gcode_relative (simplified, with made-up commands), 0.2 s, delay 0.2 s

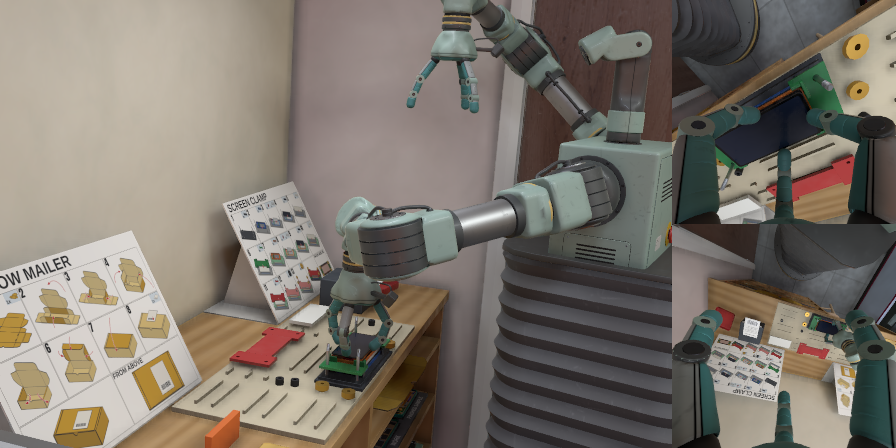R 382 2 512, 0 0 -100, 0 100 0, 142, tips 0 -82 147, 71 41 147, -71 41 147. L 397 322 63, 0 1 -100, -22 98 1, 59, tips 0 36 141, 34 -19 142, -34 -19 142. Base. Camera -282 1517 577, 51 -84 -20, -85 -53 6

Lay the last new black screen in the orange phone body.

T2 G91 G1 X0.0 Y-0.4 Z-0.8 A0.0 B0.0 C0.0 S44.4
